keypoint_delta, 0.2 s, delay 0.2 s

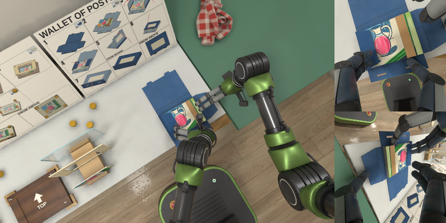R 147 887 204, -61 71 -36, -61 -71 -36, 94, tips 0 -56 146, 12 55 147, -12 56 147. L 79 916 113, -26 88 40, 97 22 14, 75, tips 0 46 145, 12 -46 147, -12 -47 146. Base. Camera 944, 0 98 19, 100 0 0

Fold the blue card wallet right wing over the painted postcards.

R486502494495492495506506502t500500500i500500500m500500500 L501509500505506499484496495t500511500i500500500m500499500 B500500500
